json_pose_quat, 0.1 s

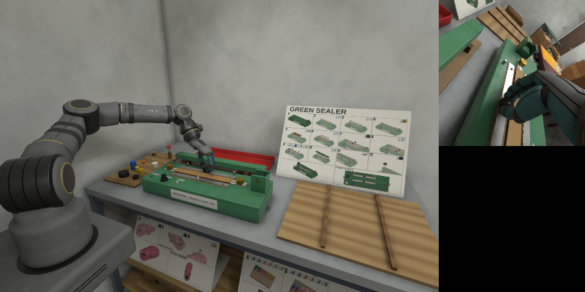R 514 -116 79, 1 0 -100, -31 -95 0, 16, tips 13 26 104, 20 53 105, 5 55 105. Base. Camera -125 -499 437, 84 43 -34, 44 -90 -3
{"arm": {"position": [0.514, -0.116, 0.079], "rotation": [0.002, -0.988, 0.154, -0.003], "gripper": 0.016, "thumb": [0.013, 0.026, 0.104], "index": [0.020, 0.053, 0.105], "middle": [0.005, 0.055, 0.105]}, "base": [0.000, 0.000, 0.000]}

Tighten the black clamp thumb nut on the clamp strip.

{"arm": {"position": [0.512, -0.117, 0.079], "rotation": [0.001, -0.928, 0.374, 0.001], "gripper": 0.001, "thumb": [0.019, 0.045, 0.097], "index": [0.018, 0.043, 0.101], "middle": [0.005, 0.045, 0.101]}}
